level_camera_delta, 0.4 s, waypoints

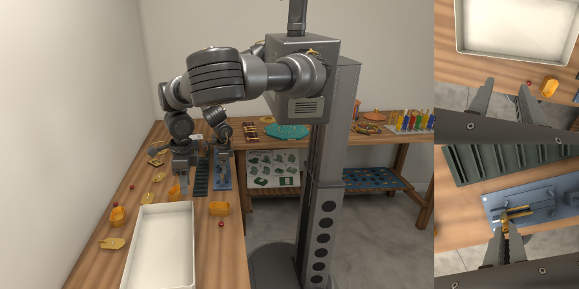R 4 674 1112, -1 100 0, 1 0 100, 9. L -118 478 704, -1 100 0, 1 0 100, 40. Base. Camera 762, -2 43 90, 100 4 0

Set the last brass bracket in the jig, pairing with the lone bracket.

R500511498500500500491 L500500500
